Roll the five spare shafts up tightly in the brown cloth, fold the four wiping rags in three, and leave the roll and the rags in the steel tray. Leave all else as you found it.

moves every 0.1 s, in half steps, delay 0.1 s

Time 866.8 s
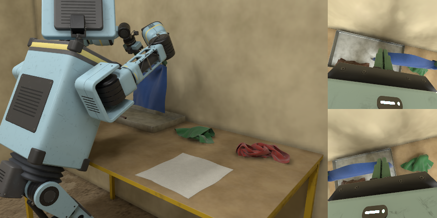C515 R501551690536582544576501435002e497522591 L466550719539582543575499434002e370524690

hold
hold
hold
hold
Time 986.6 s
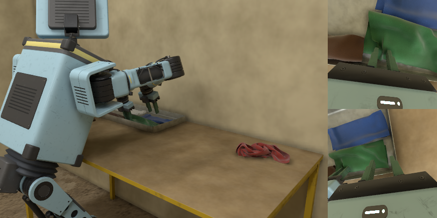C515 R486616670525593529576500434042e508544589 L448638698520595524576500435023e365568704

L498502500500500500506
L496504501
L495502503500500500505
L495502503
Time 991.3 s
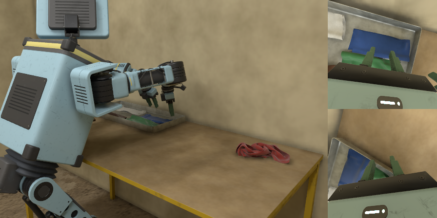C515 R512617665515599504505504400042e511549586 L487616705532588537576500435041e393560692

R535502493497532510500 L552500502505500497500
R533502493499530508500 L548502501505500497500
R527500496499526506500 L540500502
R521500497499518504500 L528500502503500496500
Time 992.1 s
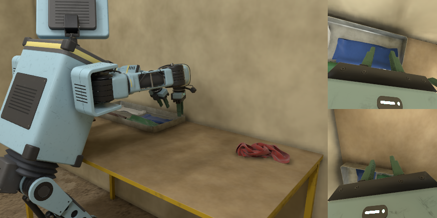C515 R523617663506600498471500404042e510552587 L503616706535585540576500435041e407562680

hold
B500498500
B500496500
B500494499
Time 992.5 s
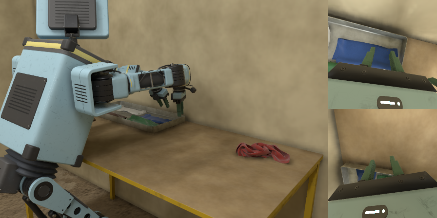C515 R523617663507600498471500404042e511552587 L503616706535585540576500435041e407562680

B501492499
B501489499
B501487499
B501485498
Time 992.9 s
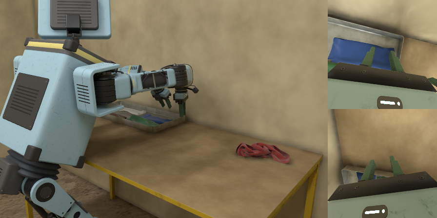C515 R526617660507600498471500404042e513552585 L506616703535585540576500435041e410562678

B501482498
B501480498
B501478498
B501476497
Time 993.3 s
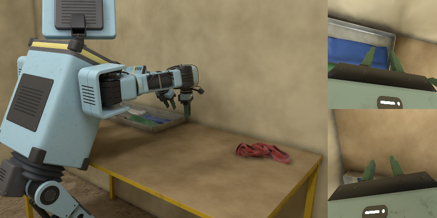C515 R533617654507600498470500405042e519552579 L514616698535585540575500434041e417562673

B502474497
B502472497
B502471497
B502469497
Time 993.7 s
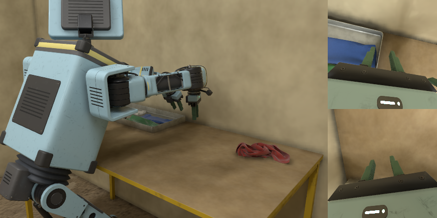C515 R543617646507600498469500405042e528552572 L524616689536585539575500433041e426562666

L500500500 B502467497
B502466496
B502465496
B502464496
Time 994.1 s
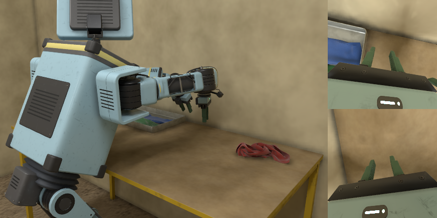C515 R555617635507600498468500405042e539552562 L537616679536585539574500433041e438562657

B502462496
B502461496
B503460496
B503460496
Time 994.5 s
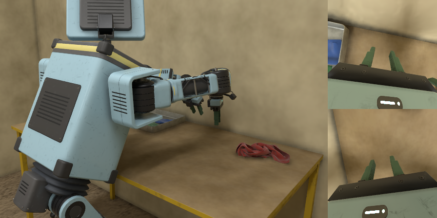C515 R569617623507600498467500406042e552552550 L551616667536585539573500432041e452562646

B502460496
B502460496
B502460496
B503460496
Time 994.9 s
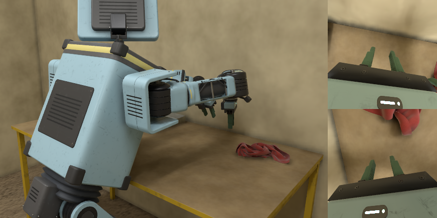C515 R583617610507600498466500406042e566552537 L566616655537585538572500431041e467562635

B503459496
B502460496
B502460495
B502461495
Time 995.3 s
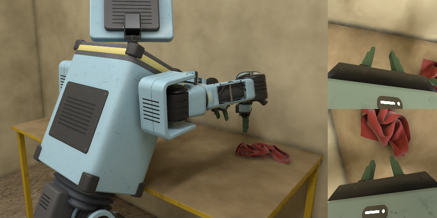C515 R598618597506600498465500406042e579552524 L581617642537585538571500430041e482562623

B502461496
B502463497
B503464496
B503465496
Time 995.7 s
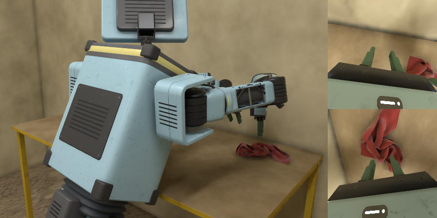C515 R611617584506600498464500407042e592552511 L595616629538585537571500429041e495562612

B502466496
B502467497
B502469497
B501471497
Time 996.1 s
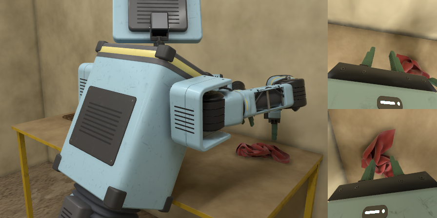C515 R623617573506600498463500407042e603552500 L607616618538585537570500428041e508562602

B501472497
R498500500 B502474497
B502476498
B501478498
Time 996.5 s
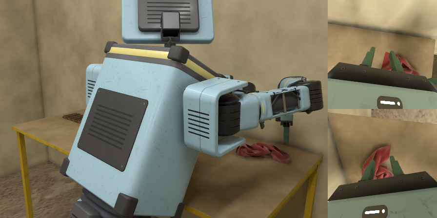C515 R632617564506600498462500408042e612552491 L617616609539585537569500428041e518562593

B501480498
B501482498
B501485498
B501488499
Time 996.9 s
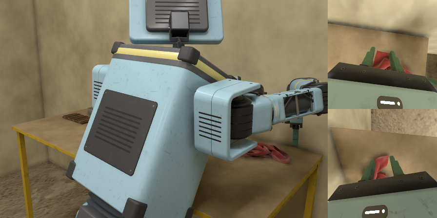C515 R639618557506600498461500408042e618552484 L623616602539585536569500427041e525562587

B501490499
B500492499
B500494499
B500496500
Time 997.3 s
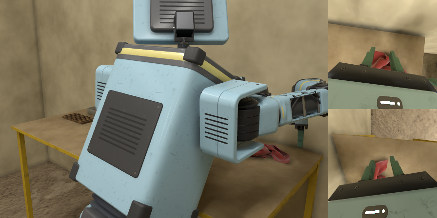C515 R642618554506600498461500408042e622552480 L627616599539585536568500427041e528562584

hold
hold
hold
hold
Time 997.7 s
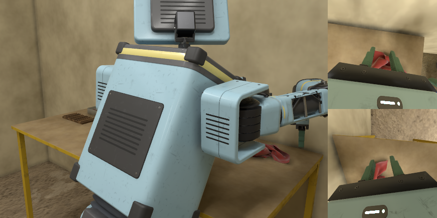C515 R642618554506600498461500408042e622552480 L627616599539585536568500427041e529562583

hold
R493508505 L500508502
R486518510502504502495 L497518506500502502495
R479528517501506504500 L495528507497504504500
R475534521501506504491 L495534509497506504493
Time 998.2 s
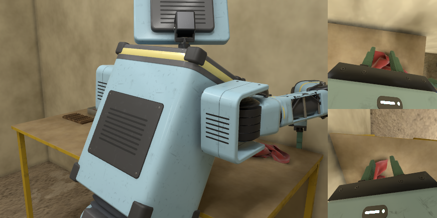C515 R640620555505600498459500409037e622553480 L627619600538585536568500426036e529563583

R471538522503506505500 L493540509497506504500
R471538522503506505500 L492538511498506502497
R475538521501506504500 L493538509498506502500
R479538517501506504500 L495536507497504504500
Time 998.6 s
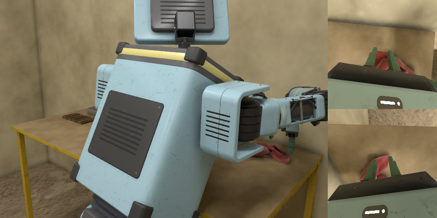C515 R634628560502600499455500410033e620558484 L625627602538587532564500423030e528568583

R486534512 L497534504
R495532503502502500497 L500532500
R498528500500500500500 L500528500
R498526500 L500526500
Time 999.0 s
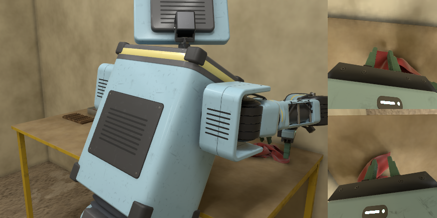C515 R632636561500600500453500412030e618563487 L625634602537588531563500423030e529572581

R500520502e495504505 L500520500
R500516500 L500514500
R500512500 L500512500
R500512498 L500512500
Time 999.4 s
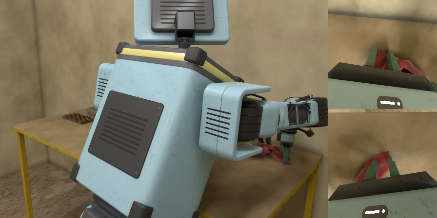C515 R632640562500600500453500412030e617565488 L625638602537588531563500423030e529574580

R500510500 L498510500
R500508500 L498506500
L500508500
hold
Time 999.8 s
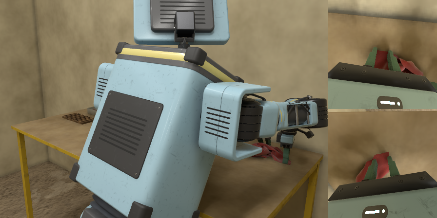C515 R632640562500600500453500412030e617566488 L625639602538587531563500423030e529575580

hold
R500508500500500502496 L500508500500500500495
hold
hold
R500508498
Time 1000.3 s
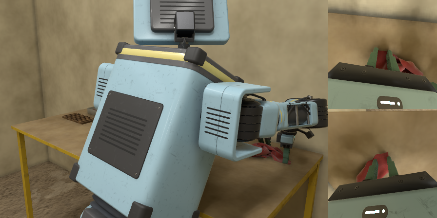C515 R632641562500600501453501412026e617566488 L625639602538587531563500423025e529575580

R500508498498500500495 L500508502500500502496
hold
hold
R500508498500500502496 L498508502498500502496
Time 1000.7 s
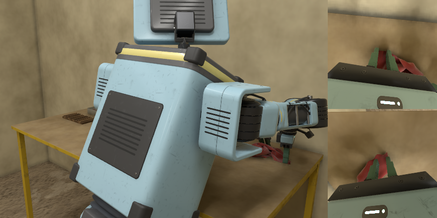C515 R632641562501600501453501412021e617566488 L625639602538587531563500422022e529575580

hold
hold
hold
R500506498498500502496 L498506502500500502495
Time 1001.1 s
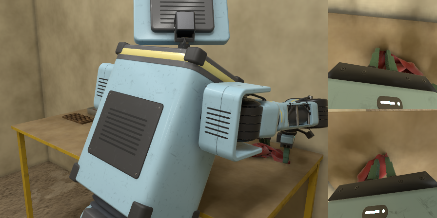C515 R632641562500600501453501412018e617566488 L625639602538587530563500422018e529575580

hold
hold
hold
R500506498498500500496 L500506502500500500497
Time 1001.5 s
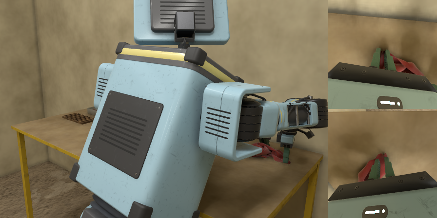C515 R632640562500600501453501412014e617566488 L625639602538587530563500422013e529575580

hold
hold
hold
R500506498500500502497 L498506502500498502497
hold
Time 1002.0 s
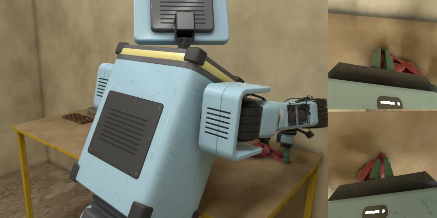C515 R632640562501600500453501412010e617566488 L625639602538587530563500422010e529575580

R500506498500500500503 L500506502500500502503
hold
R502506498498500500497 L498506502500500500497
hold
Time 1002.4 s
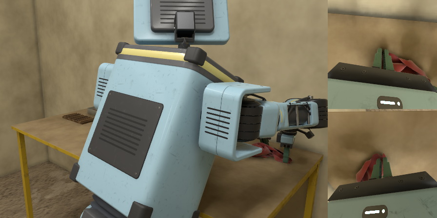C515 R632641562500600501453501412006e617566488 L625639602538587531563500422006e529575579

R500506500500500500505
R500506500500500500500 L500506502500498502504
R500506500500500500495 L500506502500498502495
hold
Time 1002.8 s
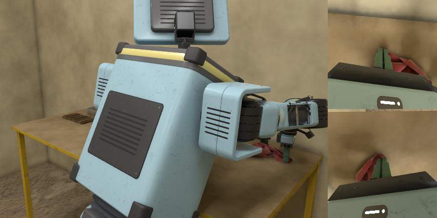C515 R632641562500600501453501412003e617566488 L625639602538587531563500422003e529575580

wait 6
R502504500 L500504500
R502502500 L498502500
R500496500 L498496500
R500492498 L498490502
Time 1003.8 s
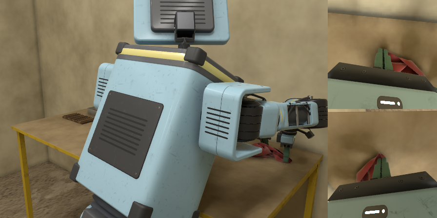C515 R632641562500600500453501412002e617566488 L625639602537587531563500423002e529575580

R502484500500498500500 L496482499
R502480500498494500500 L492478497
R502474500498486498500 L490474497500500498500e486478524
R504470501499480494500 L486468498
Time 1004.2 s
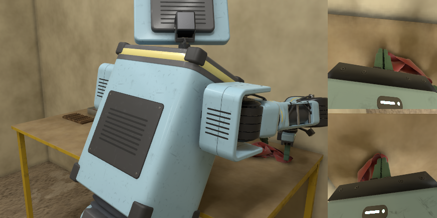C515 R632638561500600500455500411002e617564487 L624636602537587531563500423002e528573582

R506464501499474492500 L483462493500498498500
R504464501497468493500 L479458493502498498500
R504460503497466493500 L479458493502498498500
R504462503499466492500 L479458495502498498500
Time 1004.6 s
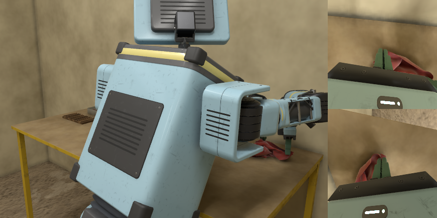C515 R633630562505600499473501404002e618560487 L620628601539586532564500423002e523568589

R506462503499468492500e503468494 L479458493500498498500
R504460501497468492500 L479456493500498498500
R502454502499466492500 L479452495502498498500
R498452502499468492500 L480448495502498498500
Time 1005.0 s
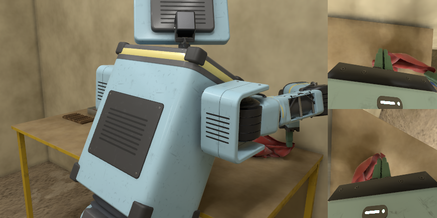C515 R634622562512599500497501400002e619554486 L615619599540585534565500424002e518562595

R493448503501470494500 L482444495
R489444504501468494500 L480442495500498498500e484462514
R490440503501468494500 L480438497502498498500
R489438504503468494500 L480436497502498498500
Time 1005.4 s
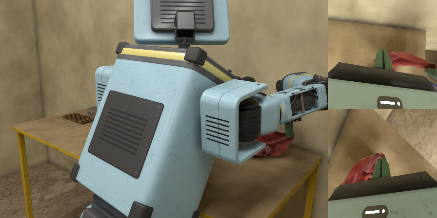C515 R633611563516599504521501402002e620548483 L611607598541584536566500425002e514556598

R487440504503470494500 L480438497500498498500
R487438504503470494500 L482438497500498498500
R487438504501470494500e500464488 L482436499502498498500
R488440502501470494500e497464490 L482436497502498498500
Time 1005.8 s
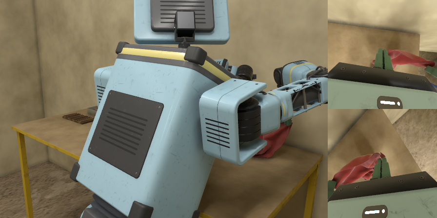C515 R630597564519598511543501410002e621541480 L607593598541583537567500426002e510548601

R485438504503474494500e495468491 L480438497e492478503
R487438506503478496500e495470493 L484436502500498500500e488464502
R487442506500484498500 L483442504500498500500
R487432508503490496500 L487430504
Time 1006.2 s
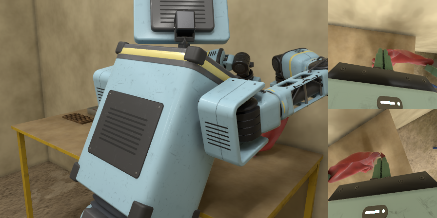C515 R627584564520597516560500420002e620534478 L603580597541583539568500427002e507542602

R485436506503494496500 L485438506
R487436506502494498500 L487436508
R487436506502494498500 L487436508
R487438506502494498500e483468506 L487436506
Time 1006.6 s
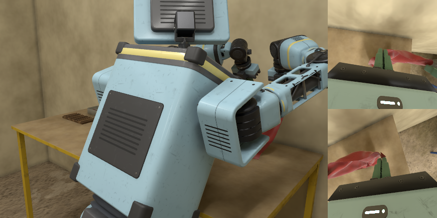C515 R624570566521596519565500424002e617528478 L600565599542582539569500427002e505535601

R489442506502496498500e481466507 L487442506
R489450506500496498500 L489452504
R493466505500498498500 L493466505
R495478503500498498500 L497480504
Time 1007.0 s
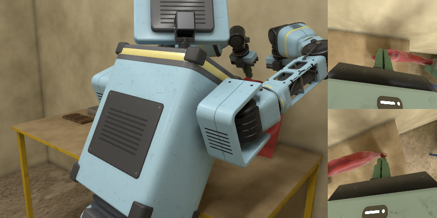C515 R621556567522595521568500427002e613521480 L597552600542582539569500427002e503529600

L500490500
hold
hold
hold
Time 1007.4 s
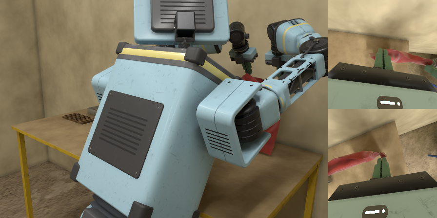C515 R621554567523595521568500427002e613521480 L596550600542582539569500427002e503528600

R500500500
hold
hold
hold
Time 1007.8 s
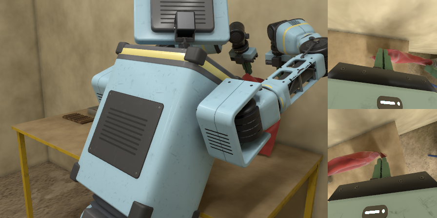C515 R621555567523595521568500427002e613521480 L596550600542582539569500427002e503528600

hold
hold
hold
hold
